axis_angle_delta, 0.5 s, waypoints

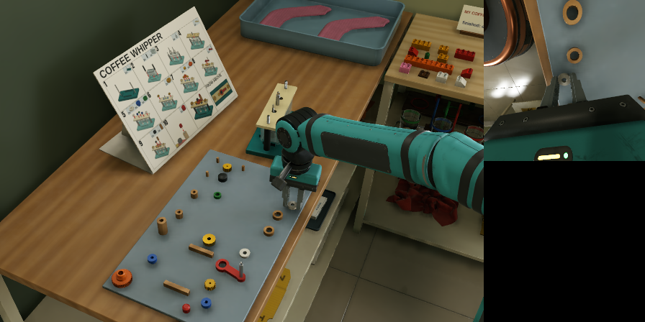R 421 -396 29, 0 0 -100, 97 -22 0, 22. Camera 458 527 980, 7 -74 -67, -100 -10 1

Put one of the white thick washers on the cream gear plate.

position: 2.5 -6.7 8.9; gripper: 0.0
